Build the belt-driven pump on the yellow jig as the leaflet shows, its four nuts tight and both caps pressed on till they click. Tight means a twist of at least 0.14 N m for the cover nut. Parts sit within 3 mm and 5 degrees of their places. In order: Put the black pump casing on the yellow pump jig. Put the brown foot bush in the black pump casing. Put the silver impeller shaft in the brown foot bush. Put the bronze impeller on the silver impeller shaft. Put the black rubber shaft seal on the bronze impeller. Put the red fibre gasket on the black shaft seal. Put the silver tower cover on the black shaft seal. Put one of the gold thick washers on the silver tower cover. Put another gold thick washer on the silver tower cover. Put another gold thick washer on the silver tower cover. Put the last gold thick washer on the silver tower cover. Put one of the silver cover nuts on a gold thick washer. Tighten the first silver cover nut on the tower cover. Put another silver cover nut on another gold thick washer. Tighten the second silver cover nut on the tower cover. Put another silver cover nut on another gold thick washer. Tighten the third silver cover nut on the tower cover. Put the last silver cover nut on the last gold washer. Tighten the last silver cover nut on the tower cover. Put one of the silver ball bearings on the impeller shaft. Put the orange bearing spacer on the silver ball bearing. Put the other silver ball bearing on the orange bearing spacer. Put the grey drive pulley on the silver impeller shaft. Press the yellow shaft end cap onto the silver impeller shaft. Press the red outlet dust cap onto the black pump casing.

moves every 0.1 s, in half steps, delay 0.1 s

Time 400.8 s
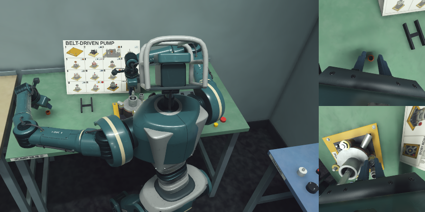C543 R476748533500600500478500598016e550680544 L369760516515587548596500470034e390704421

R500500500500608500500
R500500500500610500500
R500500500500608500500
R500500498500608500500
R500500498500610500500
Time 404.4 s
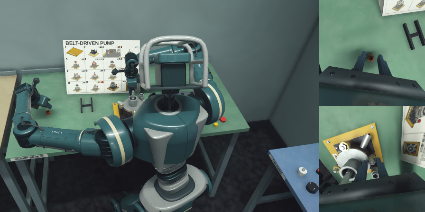C543 R476748533500600500473500596027e550680544 L369760516515587548596500470034e390704421

R500500500500392500500e502502500
R500500500500392500500
R500500500500390500500
R500500500500390500500
R500500500500390500500
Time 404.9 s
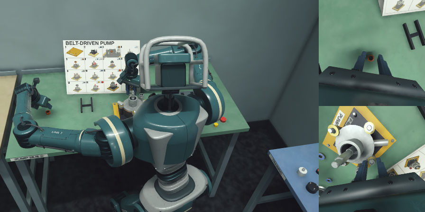C543 R476748533500600500404500529027e550682545 L369760516515587548596500470034e390704421

R500500500500390500500
R500500500500392500500
R500500500500392500500e500500500
R500500500500390500500
R500500500500394500500
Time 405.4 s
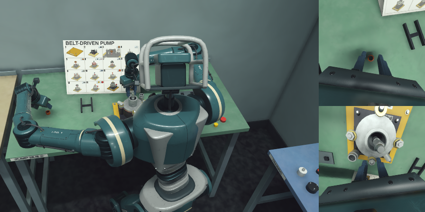C543 R476748533500600500424500435027e550684545 L369760516515587548596500470034e390704421

R500502500500428500500
R500500500502470500500
hold
R500500500500500500481
hold
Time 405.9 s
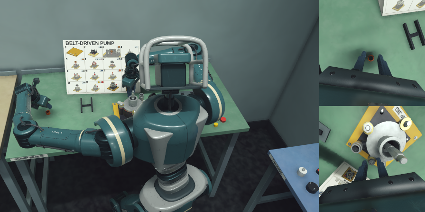C543 R476748533500600500459500409027e550685545 L369760516515587548596500470034e390704421

hold
hold
R500500500500502500500
R500500500500536500500
R500500500500578500500
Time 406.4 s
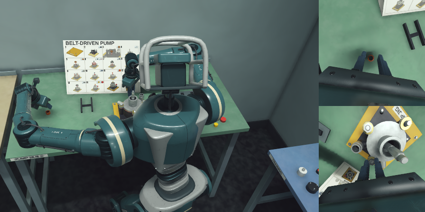C543 R476748533500600500458500409016e551685545 L369760516515587548596500470034e390704421

R500500500500602500500
R500500500500608500500e498488498
R500500500500610500500
R500500500500610500500
R500500500500610500500
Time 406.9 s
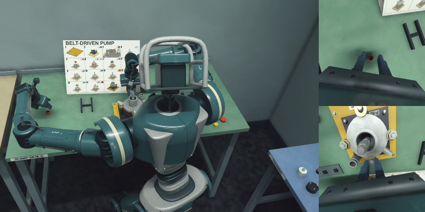C543 R476748533500600500401500484016e550684545 L369760516515587548596500470034e390704421

R500500500500608500500
R500500500500608500500e498486498
R500500500500610502500
R500500500500610502500
R500500500500610500500
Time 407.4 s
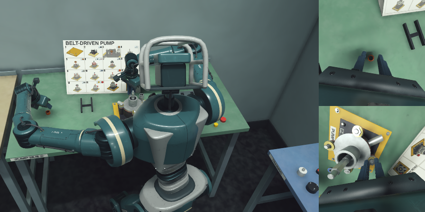C543 R476748533500600500426500568016e550681545 L369760516515587548596500470034e390704421

R500500500500608500500
R500500500500608500500e498488498
R500500500500608500500
R500500500500610500500
R500500500500610500500e499484496
